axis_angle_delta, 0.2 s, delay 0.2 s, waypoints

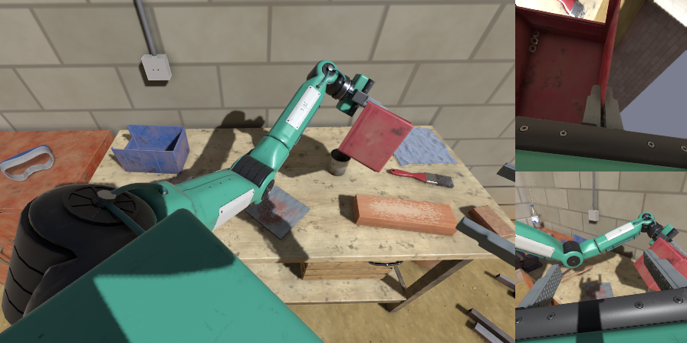R 481 -31 449, 11 99 -7, 98 -10 19, 110. L 837 237 303, 47 -78 -40, 55 -10 83, 3. Camera 115 55 720, 49 48 -73, 69 -72 0

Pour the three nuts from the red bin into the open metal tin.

right position: 0.0 0.1 0.1; rotation: -0.11 -0.99 0.00 0.1
left position: 0.0 -0.2 0.0; rotation: -0.68 0.39 0.62 0.4; gripper: 0.0
